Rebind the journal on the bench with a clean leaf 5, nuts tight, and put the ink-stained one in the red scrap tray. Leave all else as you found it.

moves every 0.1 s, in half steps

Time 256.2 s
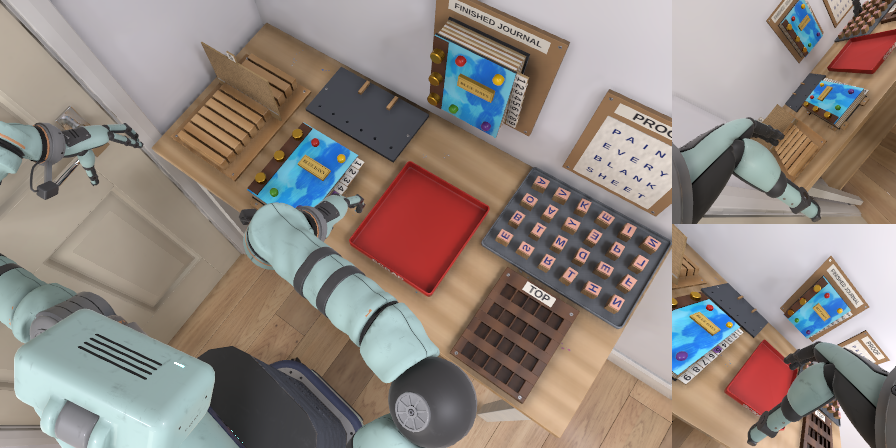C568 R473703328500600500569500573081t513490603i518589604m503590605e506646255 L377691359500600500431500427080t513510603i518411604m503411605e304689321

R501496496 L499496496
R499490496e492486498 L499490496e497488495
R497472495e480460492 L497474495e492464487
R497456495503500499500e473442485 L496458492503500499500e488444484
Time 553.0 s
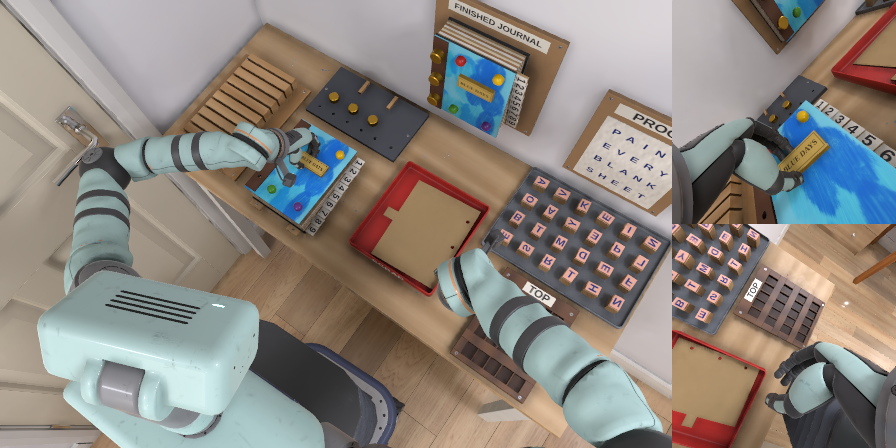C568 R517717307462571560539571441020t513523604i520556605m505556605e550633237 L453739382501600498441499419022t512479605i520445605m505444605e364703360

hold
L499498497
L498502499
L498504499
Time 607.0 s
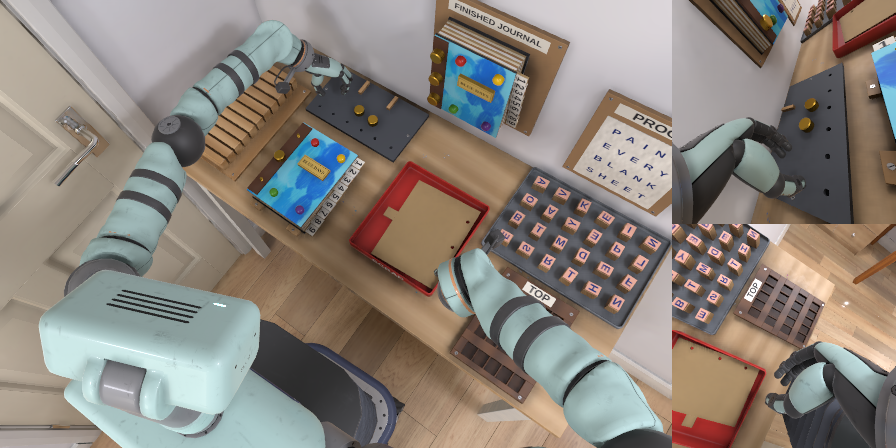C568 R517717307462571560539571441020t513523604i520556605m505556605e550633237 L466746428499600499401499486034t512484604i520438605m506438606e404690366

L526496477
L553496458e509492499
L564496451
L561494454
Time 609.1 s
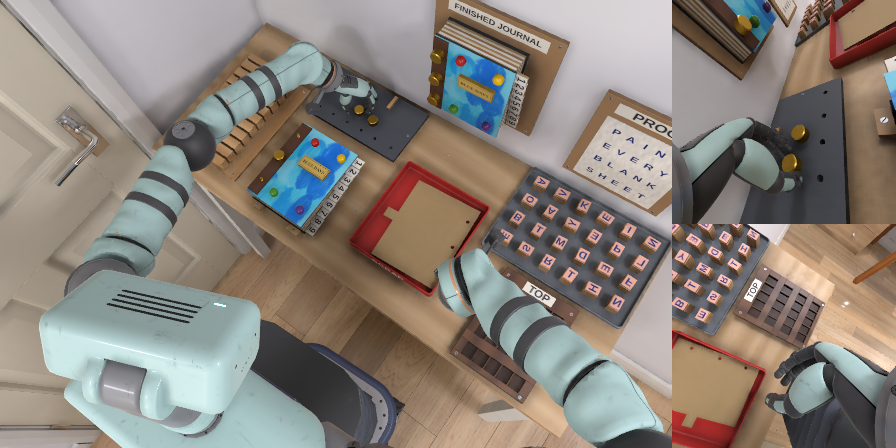C568 R517717307462571560539571441020t513523604i520556605m505556605e550633237 L481752418499600499401499486022t512479604i520443605m506444605e409692365

Lt500496500i500504500m500505500
Lt500501500i500504500m500499500
Li500504501
Lt500499499i500501500m500501499
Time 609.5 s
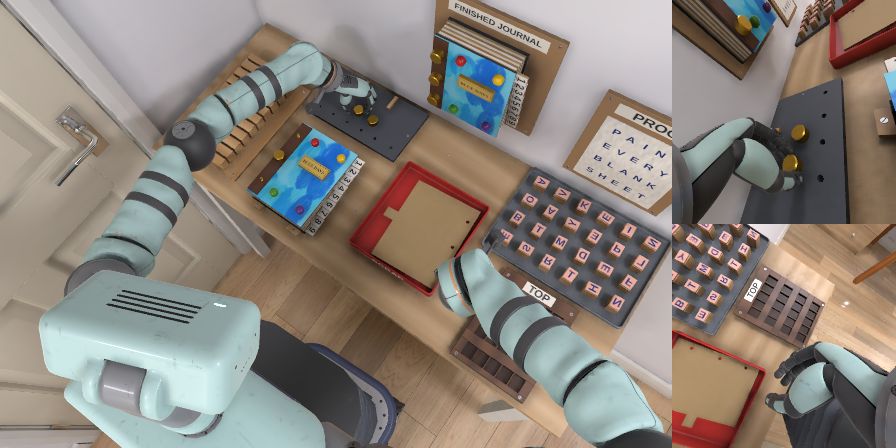C568 R517717307462571560539571441020t513523604i520556605m505556605e550633237 L481752418499600499401499486020t512479605i520447606m506445605e409692365

Lt501492498i500501499m500505499
Lt501487497i499502498m500507498
L499494497t501490498m500505499
L499486497t501490498i499504499m499505498
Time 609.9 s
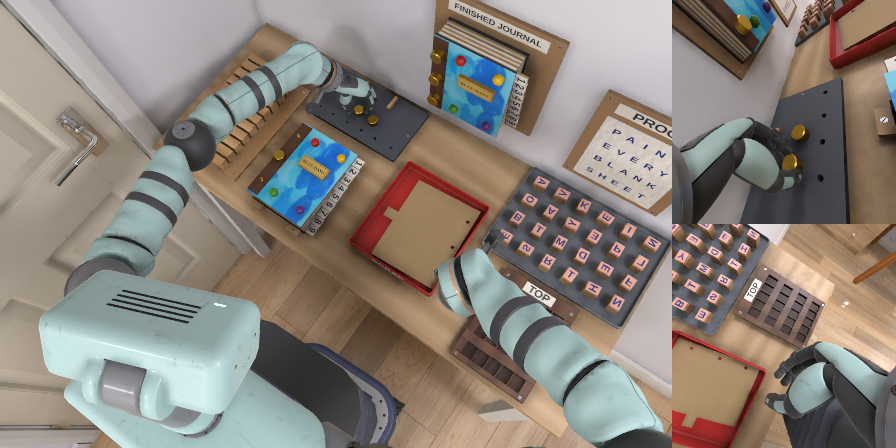C568 R517717307462571560539571441020t513523604i520556605m505556605e550633237 L481752418499600499401499486017t513477604i520446605m506446605e409692365

L499476496
L497458495
L497448497m500506498
L497464497
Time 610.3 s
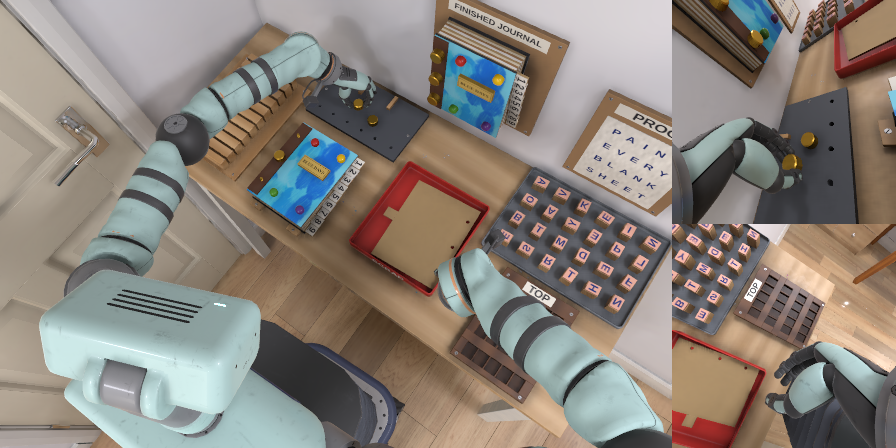C568 R517717307462571560539571441020t513523604i520556605m505556605e550633237 L481744418499600500401499486017t513476604i519447605m505447605e406688366

L497484497
Lt500490498
Li500505499
L497494495500496500500t500489497
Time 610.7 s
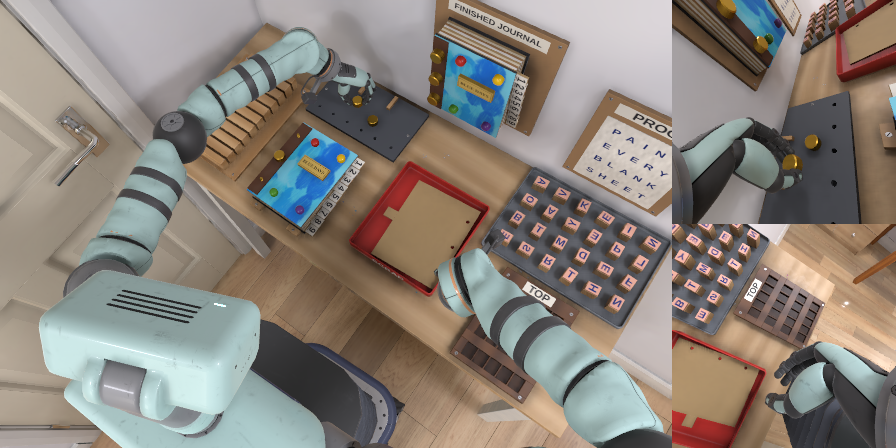C568 R517717307462571560539571441020t513523604i520556605m505556605e550633237 L481743418499600500401499486017t513477605i520447605m505447605e406688366

L484484484502484501500
L469474473502472501500m500507497e430454516
L460472467501466498500t501488496i499506498
L460474467499464497500t501487496m500508497
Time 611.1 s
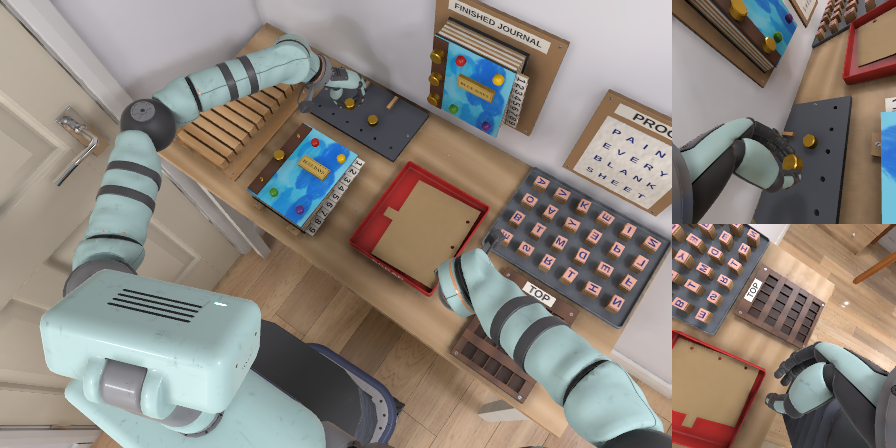C568 R517717307462571560539571441020t513523604i520556605m505556605e550633237 L475739414499600501405500468016t513476604i520447605m506447605e393679369

L462476467498464499500
L463478465499464502500
L463480465499464502500
L462482467498464499500
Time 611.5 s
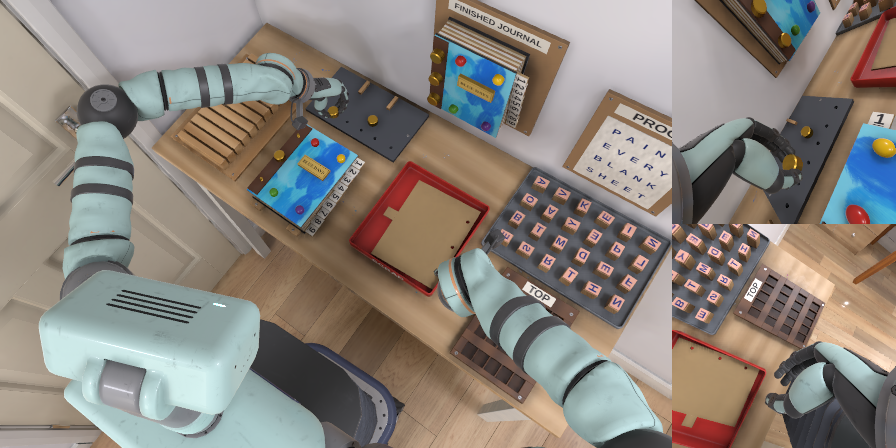C568 R517717307462571560539571441020t513523604i520556605m505556605e550633237 L467735406499600501417500444016t513476604i520447605m506447605e382667368

L460484467498464499500
L461486465500464500500
L461488465500464500500e477480493
L460492467498462499500e482480492
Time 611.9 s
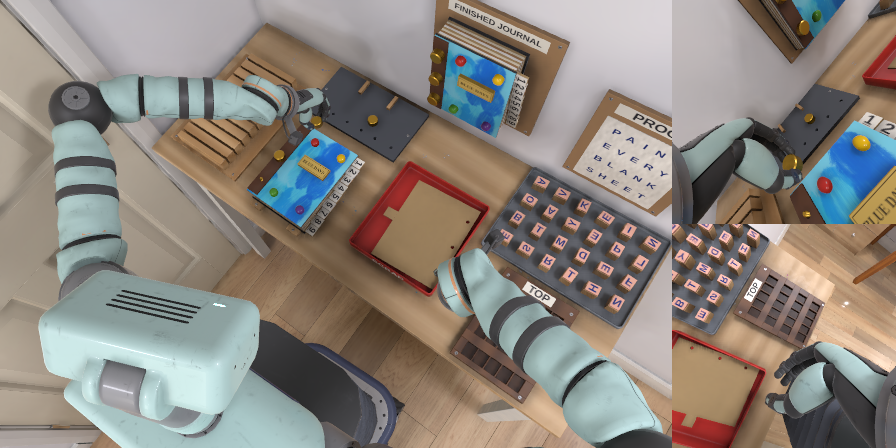C568 R517717307462571559539571441020t513523604i520556605m505556605e550634237 L458732399500600501436501423016t513476604i520447605m506447605e375662366

L460494467498462499500
L459494464500464500500
L457500463499464502500
L459498464499464502500
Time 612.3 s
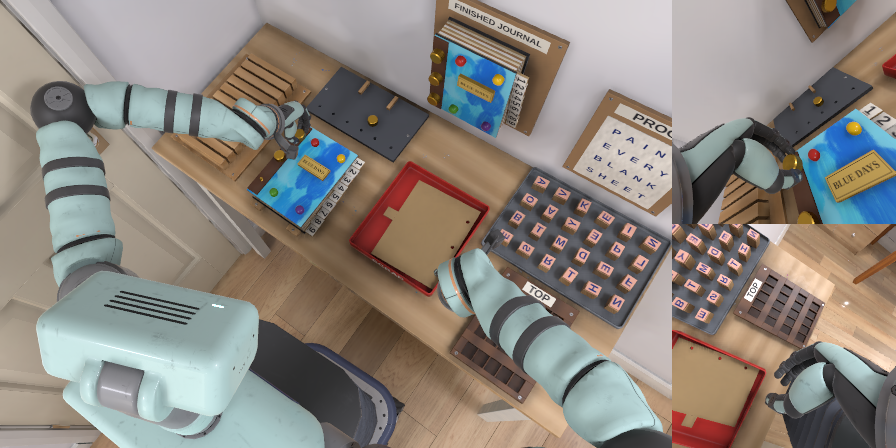C568 R517717307462571560539571441020t513523604i520556605m505556605e550633237 L450732393500600501456501410016t513476604i520447605m506447605e371659364

L459498464500464500500
L459500464500464500500
L457502463497464501500
L455504463497464501500
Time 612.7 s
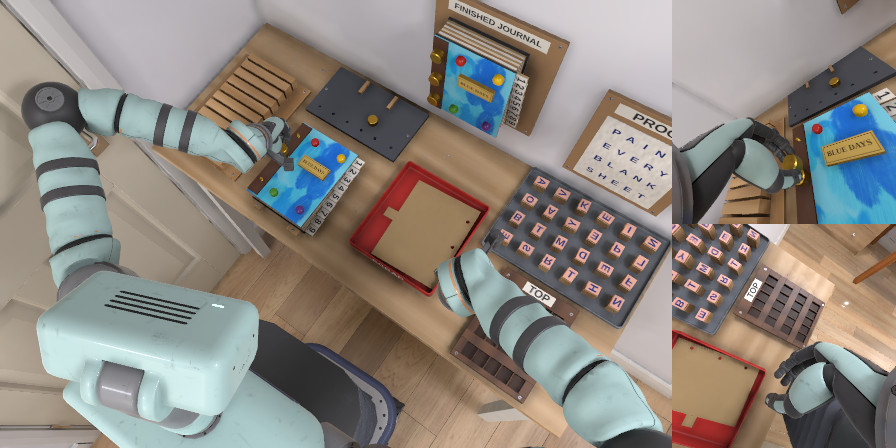C568 R517717307462571560539571441020t513523604i520556605m505556605e550633237 L440733384500600501486501401016t513476604i520447605m506447605e368658363

L456506461499464502500
L456508461499464502500
L459508464499466502500
L462508467499468502500e512494502
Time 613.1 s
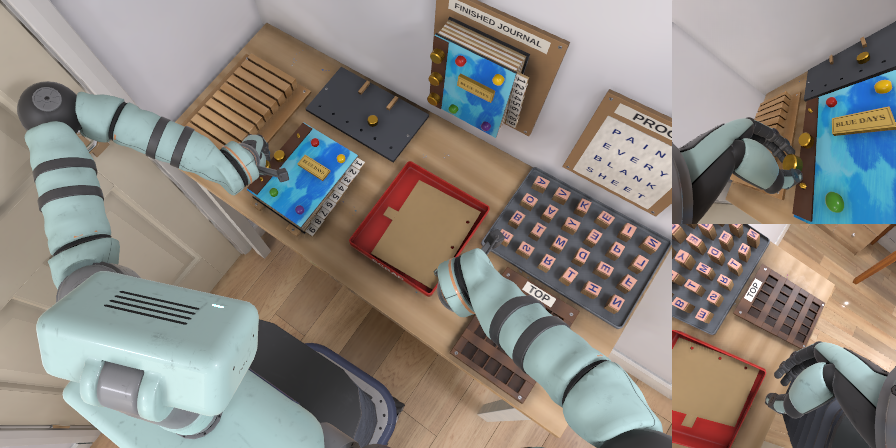C568 R517717307462571560539571441020t513523604i520556605m505556605e550633237 L432734377500600501509501400016t513476604i520447605m506447605e368657363

L477504480497480501500e508494500
L492500493e506496500
hold
hold
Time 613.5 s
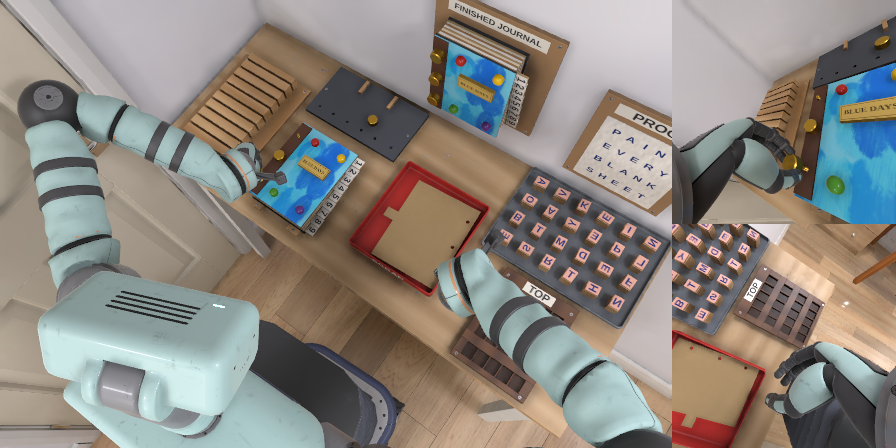C568 R517717307462571560539571441020t513523604i520556605m505556605e550633237 L428736374500600500521500402016t513476604i520447605m506447605e369656363

hold
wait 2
L501498498
hold
hold
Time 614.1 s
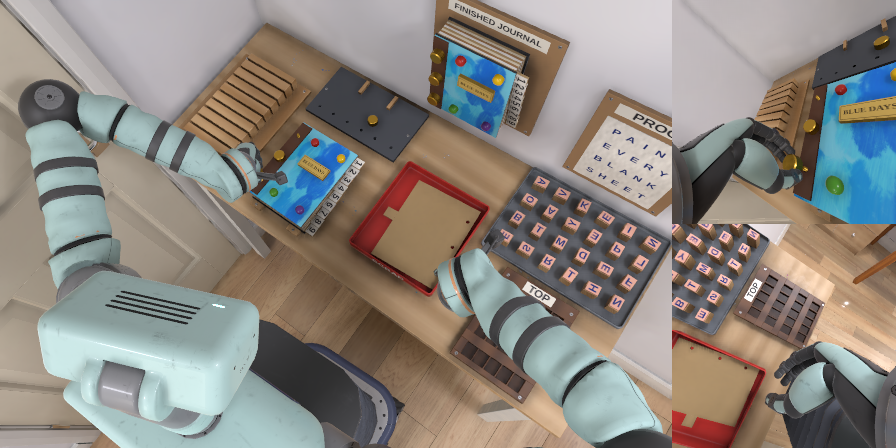C568 R517717307462571560539571441020t513523604i520556605m505556605e550633237 L428736374500600500521500402016t513476604i520447605m506447605e369656363

hold
Le495516503
Le484542505
Re499500504 L499498497e477558505
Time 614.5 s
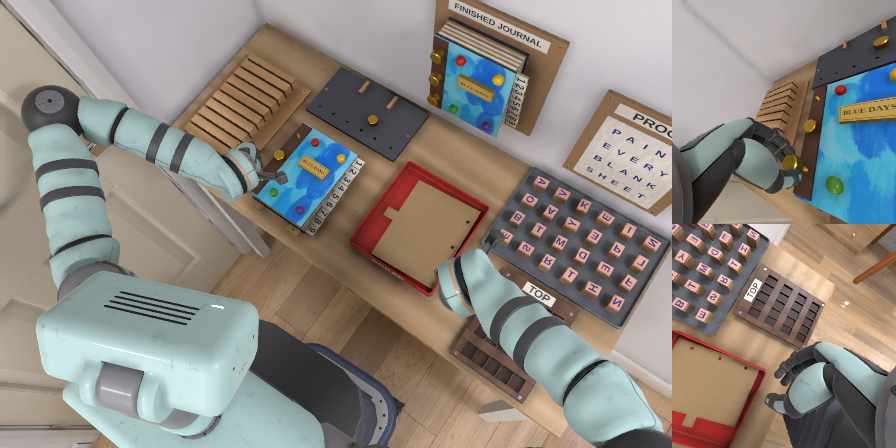C568 R517717307462571560539571441020t513523604i520556605m505556605e550633237 L428736373499600500521500402016t513476604i520447605m506447605e367660363

Le478562504
Le477566501
Le484566499
Le484566497
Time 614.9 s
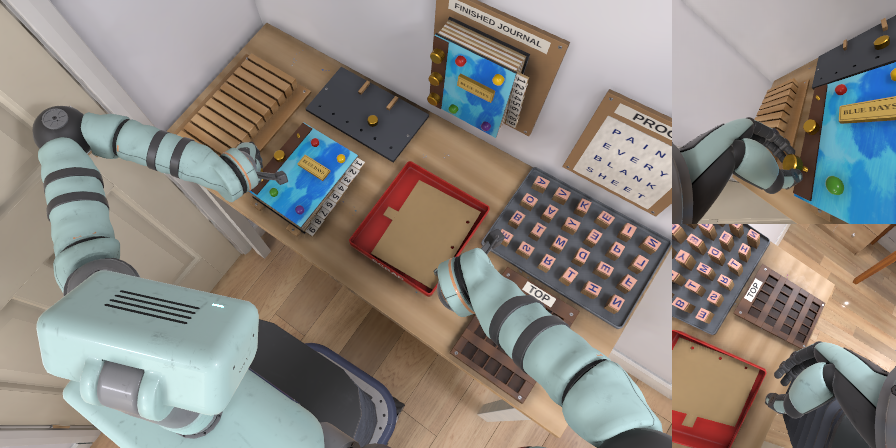C568 R517717307462571560539571441020t513523604i520556605m505556605e550633237 L428736373499600500521500402016t513476604i520447605m506447605e362673363

Le487568496
Le490572493
Le495578490
Lt502488497m499508496e498580487
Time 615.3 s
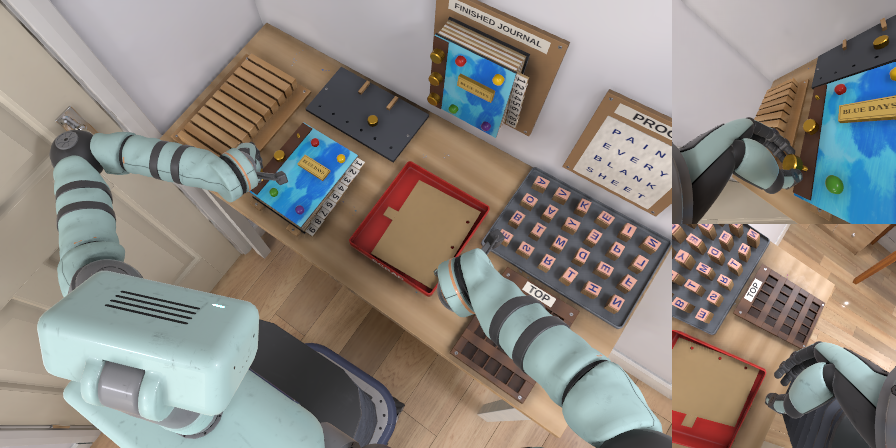C568 R517717307462571560539571441020t513523604i520556605m505556605e550633237 L428736373499600500521500402016t513476604i520447605m506447605e359689362

Le502564488
hold
hold
hold
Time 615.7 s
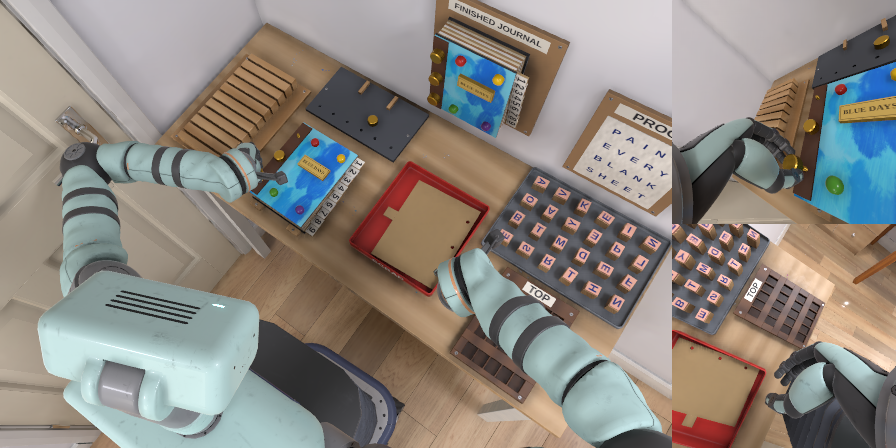C568 R517717307462571560539571441020t513523604i520556605m505556605e550633237 L428736374500600500521500402016t514477604i520448605m505448605e359697360

L500508500
L497520501503500499500
L498518499e495508496
L499510497t500487496e500496500
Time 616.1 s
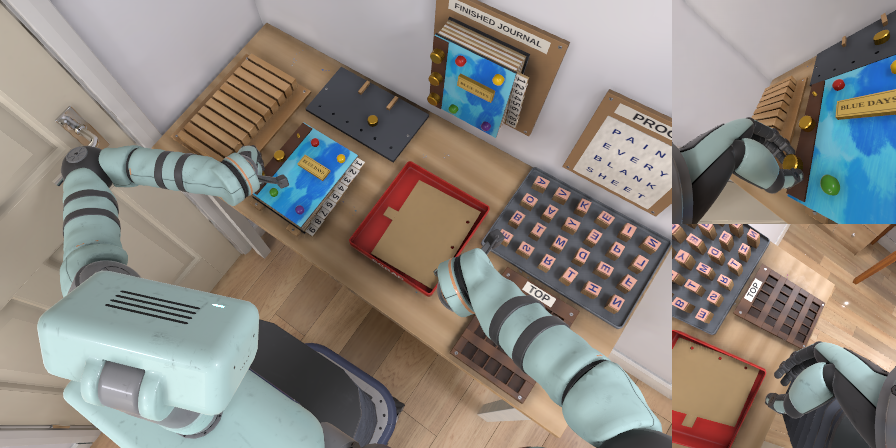C568 R517717307462571560539571441020t513523604i520556605m505556605e550633237 L428740374500600501521501402016t514477604i520448605m505448605e358699359

L501506498
L501506498
L499504497
L499502497
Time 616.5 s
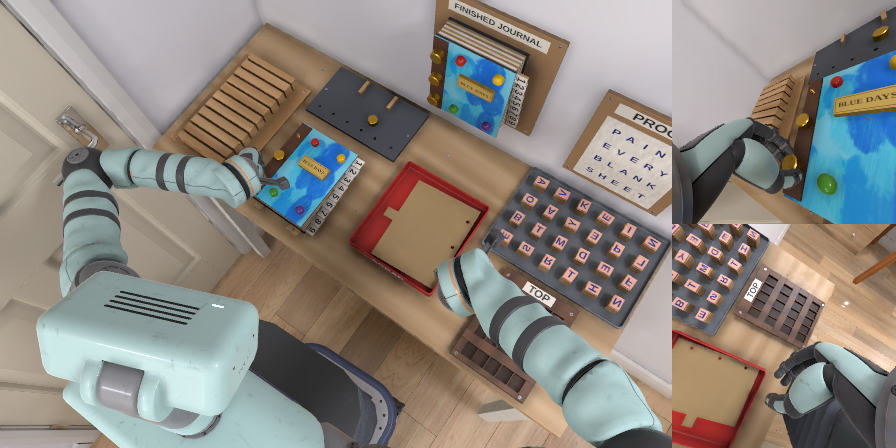C568 R517717307462571560539571441020t513523604i520556605m505556605e550633237 L428741374500600501521501402016t513477604i520448605m505448605e358699359

L501500496
L504500495500508500500
L504500495498546499500t499488497
L501500496498586499500e425518453
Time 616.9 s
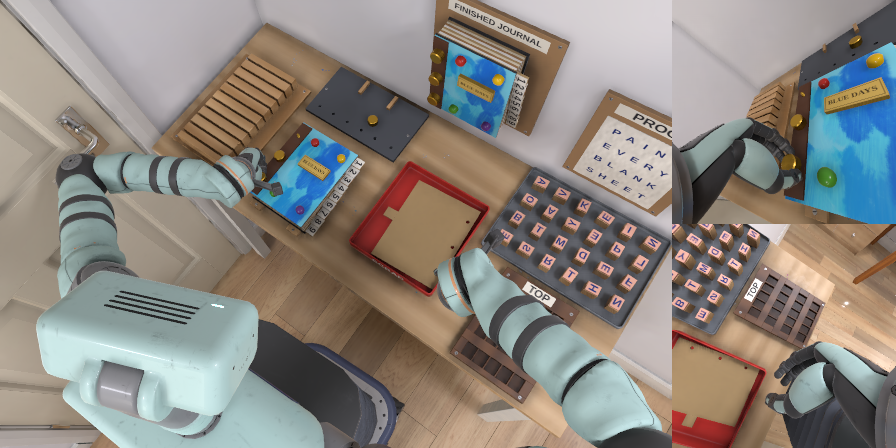C568 R517717307462571559539571441020t513523604i520556605m505556605e550633237 L428742374500600500498500400016t512476604i520447605m505447605e355701357

L499500496500606500500
L499500496501612498500
L499500496501612498500
L499500496501612498500e461454477
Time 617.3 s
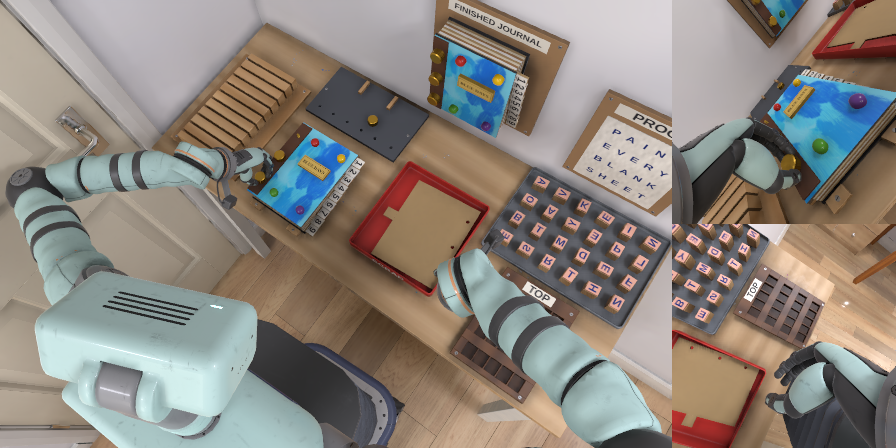C568 R517717307462571560539571441020t513523604i520556605m505556605e550633237 L428742373499600500424499435016t511476604i520447605m505446605e338694347

L501500498501610498500
L500498500501608498500t502488497m500509497
L500498500501608498500
L500498500499610497500e542546526
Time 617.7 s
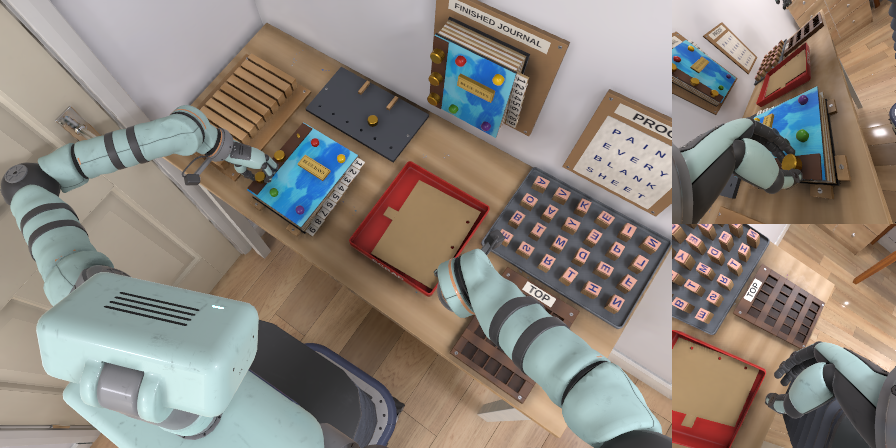C568 R517717307462571560539571441020t513523604i520556605m505556605e550633237 L428742374500600500401499511016t513477604i520448605m505447605e338691348

L501498498499610497500
L501498498498610499500
L501498498500610500500
L503498499500604500500
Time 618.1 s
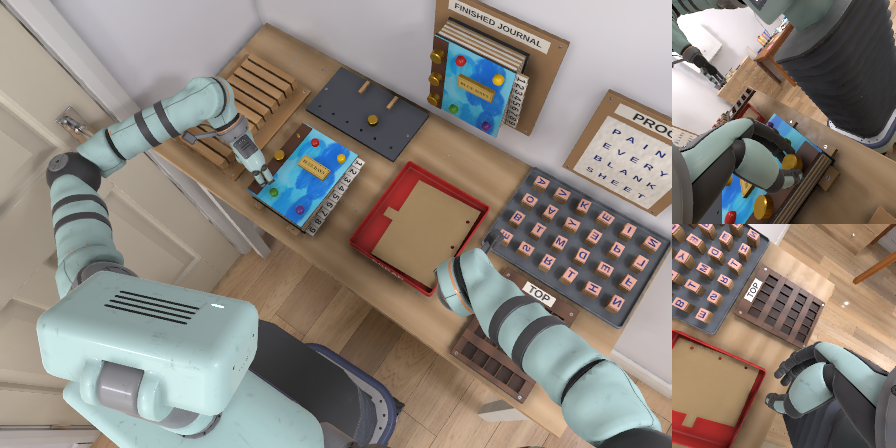C568 R517717307462571560539571441020t513523604i520556605m505556605e550633237 L428742374500600499440501580016t513477604i520447605m505448605e352698356

L503498499500566500500
hold
L499498497500504500500
hold
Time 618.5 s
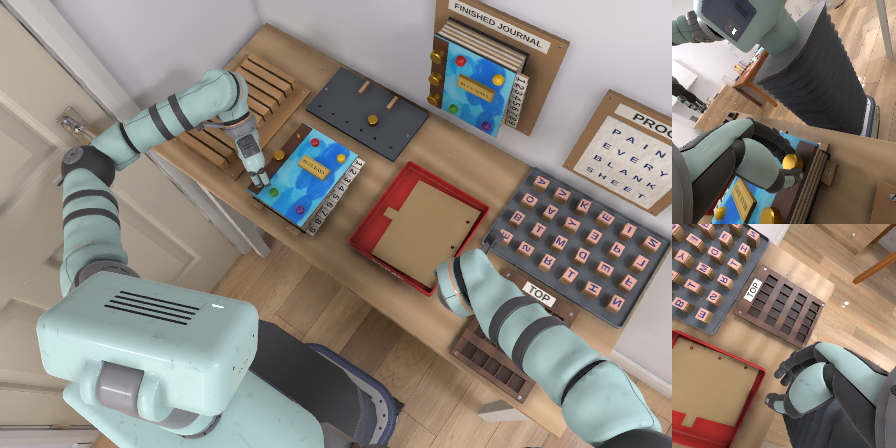C568 R517717307462571560539571441020t513523604i520556605m505556605e550633237 L428741374500600499457501590016t514477604i520447605m505448605e359698359

Lt498490498i499505499m500505498
Lt500497499i500502499m500502499
Lt500501500i500499500m500499500
L501498498500486500500t500501500i500498500m500499500
L501498498500472500500t500502500i500498500m500498500
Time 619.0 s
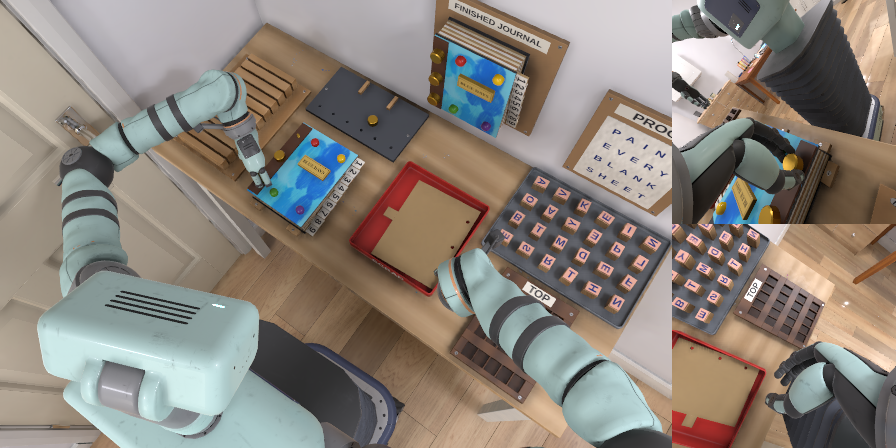C568 R517717307462571560539571441020t513523604i520556605m505556605e550633237 L428742374500600499450501587020t514479605i521446605m505447605e358698359

L501496498500466500500t500502500i500497500m500497500
L499494497500464500500t500503500i500497500m500497500
L499494497500464500500t500502500
L499496497500460500500t500501500i500498500m500497500
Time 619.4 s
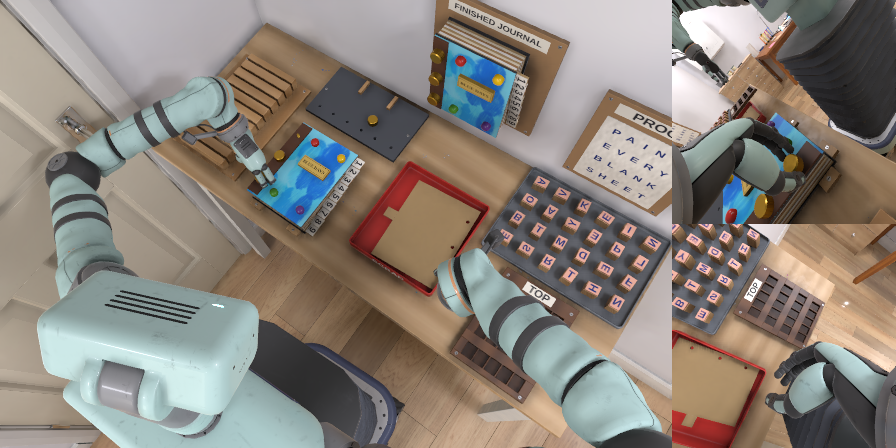C568 R517717307462571560539571441020t513523604i520556605m505556605e550633237 L428741374500600499429501570025t514481605i521443605m505443605e352698356

L501496498500432500500t499499500
L499498497502404501500t499499500
L499498497503394499500
L499496497501392498500e455458471
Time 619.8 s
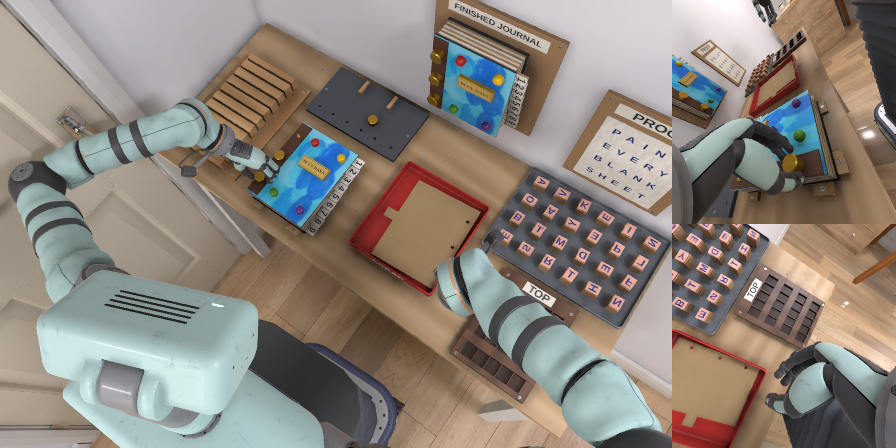C568 R517717307462571560539571441020t513523604i520556605m505556605e550633237 L428741374499600500400499506026t513481605i521442605m505441605e340692349

L499496496501394498500i499499500
L502498494500396500500
L503498497500396500500e506524502
L500496500503392499500
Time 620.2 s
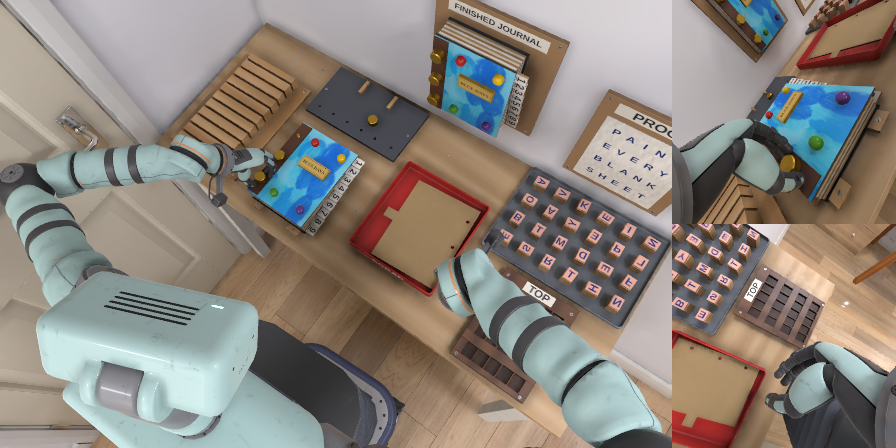C568 R517717307462571560539571441020t513523604i520556605m505556605e550633237 L428742373500600499426499432027t513480605i520441605m505441605e337689347

L500496500503390499500
L500496500502388501500t500497500i500501500m500502500
L500496500501388503500t500495500i500504500m500504500
L501496498501402503500t500495500m500504500
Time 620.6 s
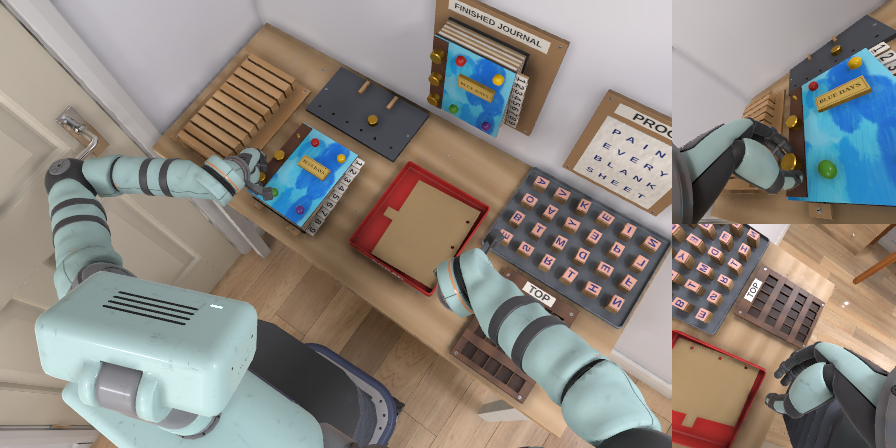C568 R517717307462571560539571441020t513523604i520556605m505556605e550633237 L428742373501600499501499400021t513477605i520443605m505444605e350700354

L503496499501476503500t499496500i500504500m500504500
L501496498501560503500t500495499i500501500m500502500
L497496497502598501500t502480493i499508497m500509496
L497496497502608501500t504469486i498514495m499515493
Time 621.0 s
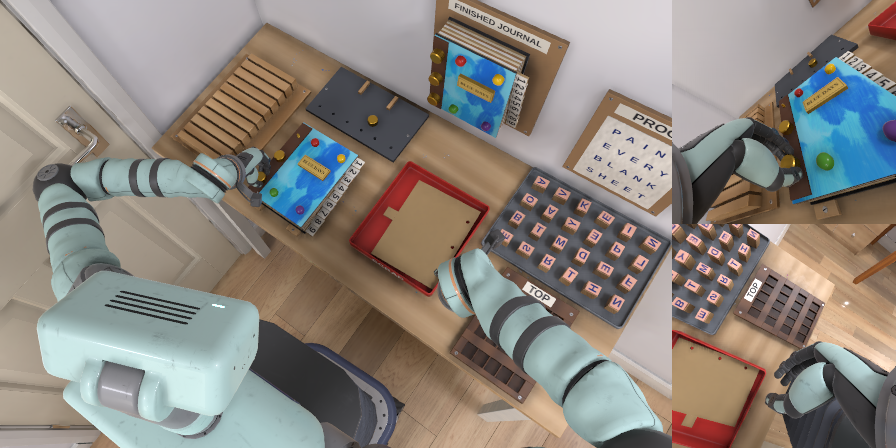C568 R517717307462571560539571441020t513523604i520556605m505556605e550633237 L428741373500600500460500408015t515474604i519446604m505444605e346700351

L498498499500612500500t502472487i499512495
L500498500498612499500t500474488i499512496m499515493
L499496502501610498500t499476490e480464490
L501494503501608498500t498478490i498509497m501514494
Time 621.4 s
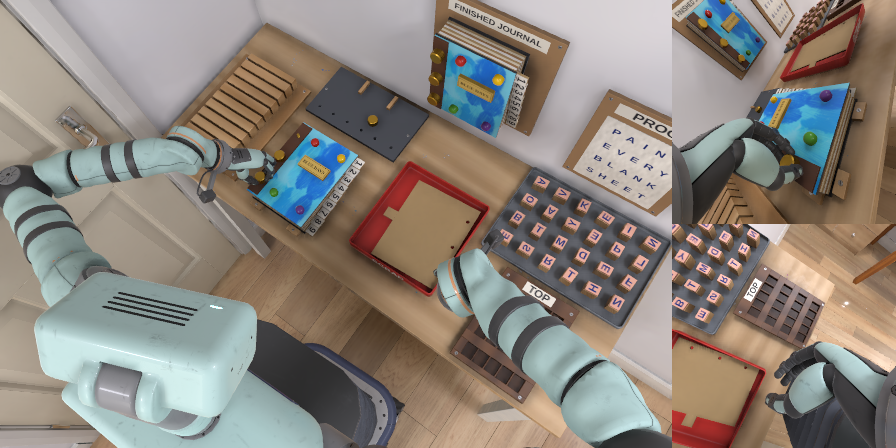C568 R517717307462571560539571441020t513523604i520556605m505556605e550633237 L428742373499600500405499469013t516473604i520448604m504446605e336689346

L501494503499608497500t497480492i498507498m501512495
L503494503499608497500t496482494i499505499m501509497
L504494501499608497500t496484494i499504499m500508497
L504494501498610499500t495486495m500507497
